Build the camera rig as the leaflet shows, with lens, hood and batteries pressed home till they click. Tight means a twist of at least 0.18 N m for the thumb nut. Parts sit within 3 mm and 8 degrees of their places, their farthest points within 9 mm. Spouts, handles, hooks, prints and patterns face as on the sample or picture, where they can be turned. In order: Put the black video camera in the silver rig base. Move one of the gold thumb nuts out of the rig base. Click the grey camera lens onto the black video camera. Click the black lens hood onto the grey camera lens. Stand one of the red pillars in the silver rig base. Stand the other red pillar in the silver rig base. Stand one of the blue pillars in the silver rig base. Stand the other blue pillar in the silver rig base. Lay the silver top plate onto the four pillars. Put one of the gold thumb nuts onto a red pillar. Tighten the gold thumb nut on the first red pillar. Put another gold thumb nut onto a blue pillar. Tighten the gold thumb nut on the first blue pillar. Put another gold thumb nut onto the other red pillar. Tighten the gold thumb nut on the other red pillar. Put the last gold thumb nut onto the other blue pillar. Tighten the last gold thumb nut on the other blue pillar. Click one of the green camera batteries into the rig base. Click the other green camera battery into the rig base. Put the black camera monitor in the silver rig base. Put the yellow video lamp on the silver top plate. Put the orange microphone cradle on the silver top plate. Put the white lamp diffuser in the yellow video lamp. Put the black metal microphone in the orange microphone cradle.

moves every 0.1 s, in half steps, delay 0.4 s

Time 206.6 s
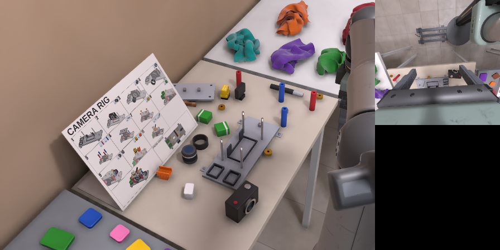C543 R577678439500600500446500416110e553613352

hold
R492508500
R481520501500502500500
R462536504
R441554505500504500500
R430566506500506500500
R428568507
R428568507500504500500
R426568505500506500500
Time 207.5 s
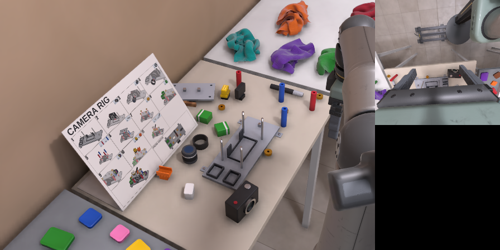C543 R569686439500600500444500417110e552613351

R426570505500506500500
R426570505500504500500
R426568507501504502500
R428568507501506502500
R428568507500506500500
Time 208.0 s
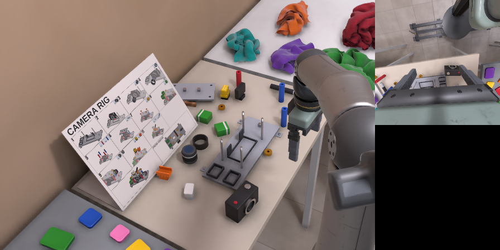C543 R549705441501600500440500420110e550613357

R426570505500504500500
R426568505500504500500
R428568505500504500500
R436566505501504502500
R451560503501504502500
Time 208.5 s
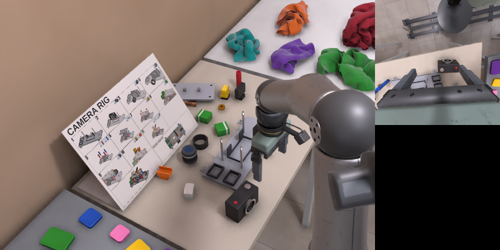C543 R528724442500600500436500423110e546615369

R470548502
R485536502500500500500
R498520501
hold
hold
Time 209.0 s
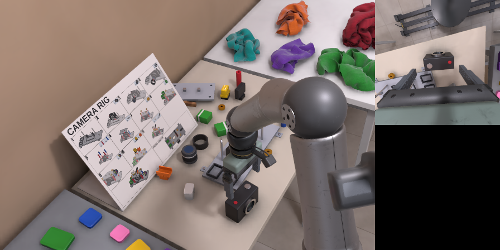C543 R513741443500600500434500425110e538620383

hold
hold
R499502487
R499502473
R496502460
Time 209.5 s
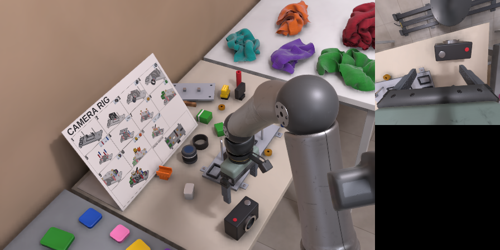C543 R512744443500600500434500425110e537620385

R497504451
R498504460
R499500475
R499500489
hold
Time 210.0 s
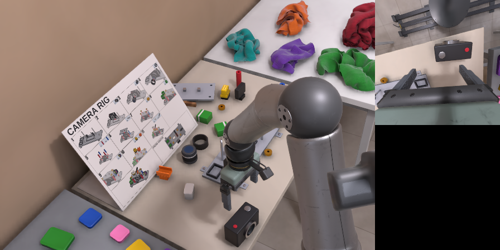C543 R512745435500600500434500425110e538619380

hold
hold
hold
R498500491
R497500481
R496500470500498500500
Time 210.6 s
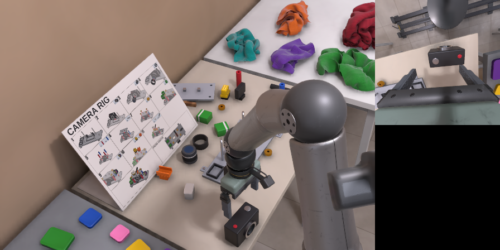C543 R512745432500600500434500425110e538618378

R497502464
R498502470500498500500
R499500481
hold
R501500498
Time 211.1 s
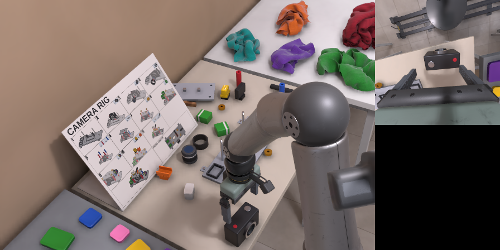C543 R511745426500600500434500425110e539617375

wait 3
R500512500
R500526500
R500538500
R500544500
R500548500
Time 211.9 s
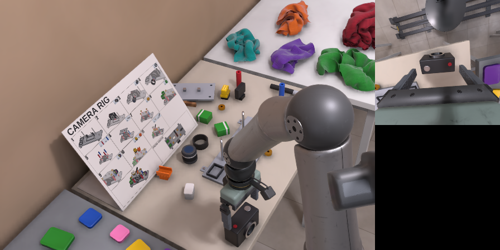C543 R511745423500600500435500424110e539617374

R500544500
R501532498
R501520498
R500510500
R500506500
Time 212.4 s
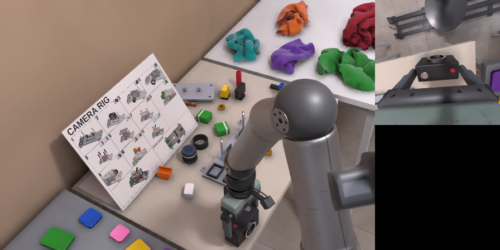C543 R511757423500600500435500424110e534621384

R500504500
hold
hold
R500498500500500500483
hold
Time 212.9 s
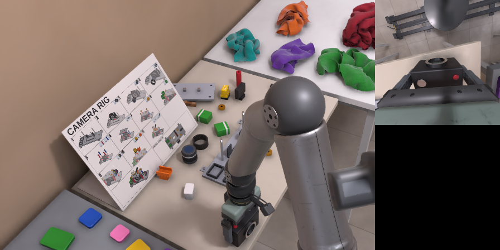C543 R511761423500600500435500424110e532622387

hold
hold
hold
R500500500
hold
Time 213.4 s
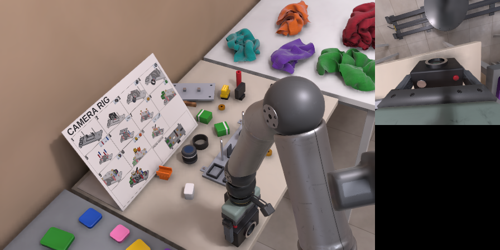C543 R511761423500600500435500424102e532622387

hold
R500480500
R499458504
R498432522
R497414543
R498406553
R500412560
R506426576501498498500
R511444588502496499500
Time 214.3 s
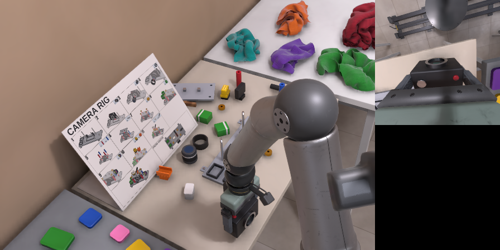C543 R511747428500600500435500424102e537618378

R517466598505494497500
R522484603505494497500e498520560
R523494606505494497500
R525498606507494498500
R522498603502492501500
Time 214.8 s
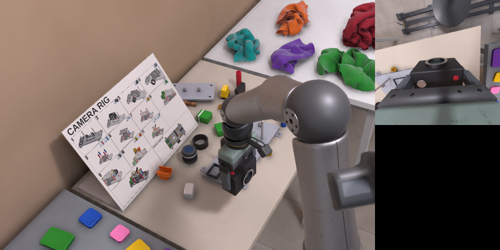C543 R513730449501600501437502422102e539618380

R522498603498492501500
R524498604498494501500
R518502600497494503500
R509522589497494503500
R497544572498496501500
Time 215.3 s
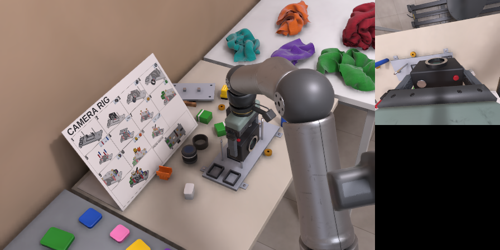C543 R519729479502600502443503418102e538628400

R486556538
R480556511
R485544500
R494530500
R499514498
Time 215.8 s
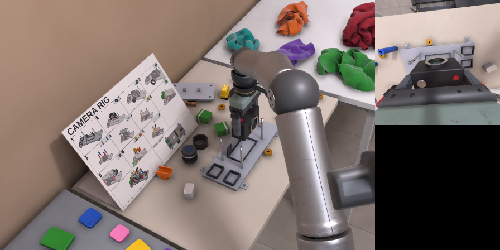C543 R520738500500600499446500416102e538643419

hold
hold
hold
hold
R500506500
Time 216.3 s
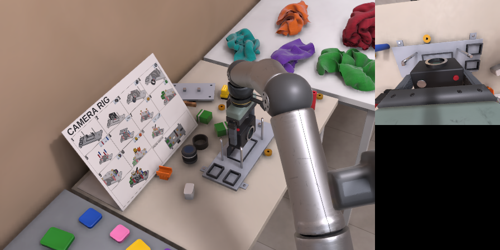C543 R518745500500600500446500416102e536646421

R500516500
R500520500
R501518498
R501516498
R500516500
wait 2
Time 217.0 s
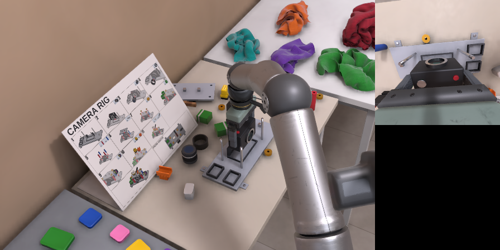C543 R518749500500600500446500416102e536647422

R500498500
hold
R500500500
R500508500
R500516500
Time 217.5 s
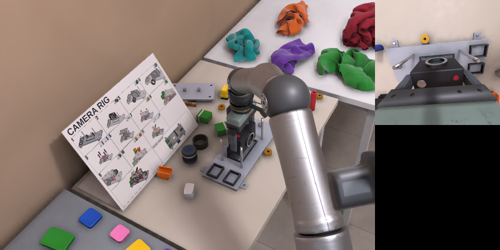C543 R518752500500600500446500416102e536648423

R500520500
R501520498
R500516500
R500510500
R500504500
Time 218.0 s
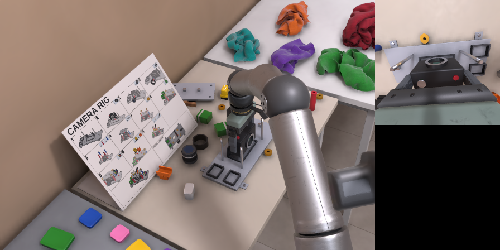C543 R518755500500600500446500416102e536650424

hold
hold
R500502500500498500510
hold
R501500498500500500500
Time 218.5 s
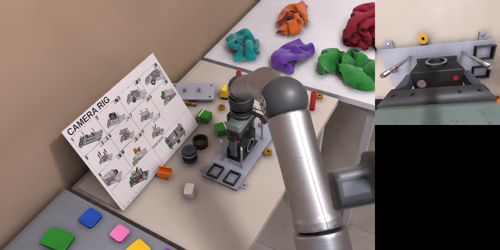C543 R518758500500600500446500416102e535651425

R501500498
hold
hold
R500484500
R500464500
R499438502
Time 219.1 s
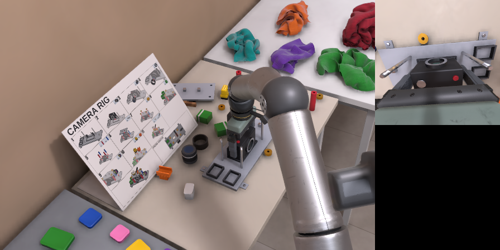C543 R518758500500600500446500416110e535651425

R499420504
R510416501501500502500
R526426497504500507460
R554452486507500512460
R577482477509502513460
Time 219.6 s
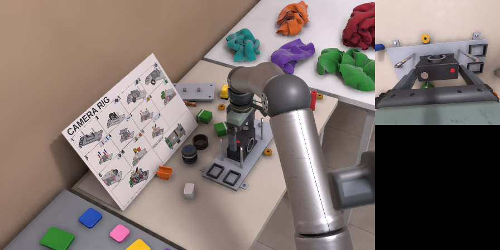C543 R518746500500600500446500416110e536646421

R583510475510502515472
R573534476508500515500
R548564484504500507500
R520584495501500502500
R502584501
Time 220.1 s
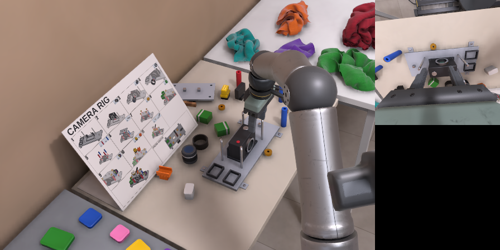C543 R533736496489599507446500416042e549636412

R499568502
R496548501
R496530501
R498514501
hold
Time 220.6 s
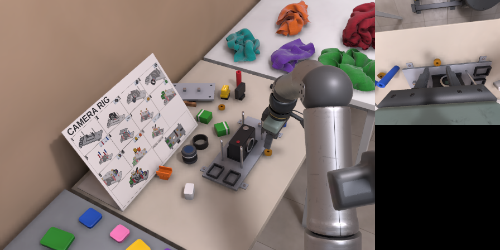C543 R540756494485599509446500416042e554641418

hold
hold
hold
R499514502
R497530503
R497530503
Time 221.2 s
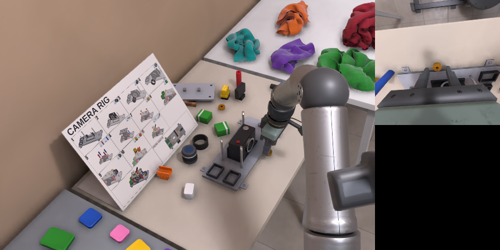C543 R539760494485599509446500416042e554643420

R498522501
R498514501
R498510501
hold
hold
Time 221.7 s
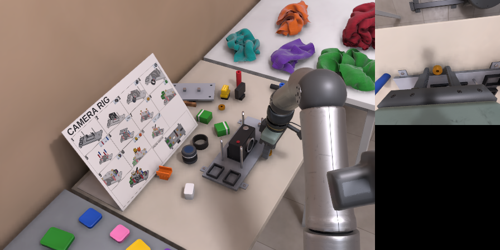C543 R539765495485599509446500416042e553647423

R500500500500500500474
hold
hold
hold
hold
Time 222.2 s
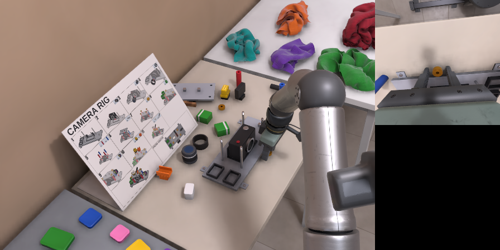C543 R538767495486599509446500416040e553647424

hold
R501480498500500500490
R498464491500502500500
R488470468500518500500
R478486442500534500500
R474492427500540500500
R475496423500542500500
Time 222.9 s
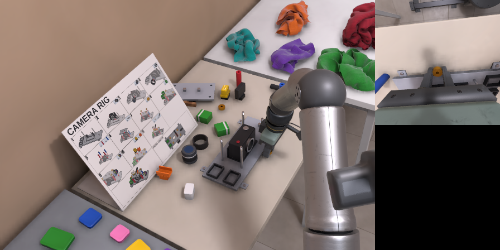C543 R538763494486599509445500416023e553645422

R475498423500542500500
R473498422498542499500
R475498425498542499500
R475498425500540500500
R478500430500538500500
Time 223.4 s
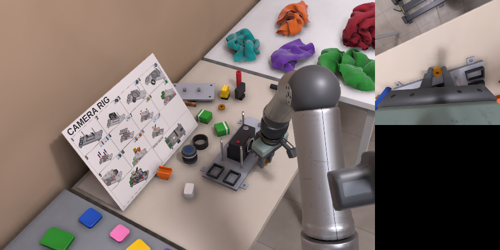C543 R532761475490598515419500442023e544633409

R481506441498534499500
R487516465498520499500
R494520484
R499514496
R500504500500500500500
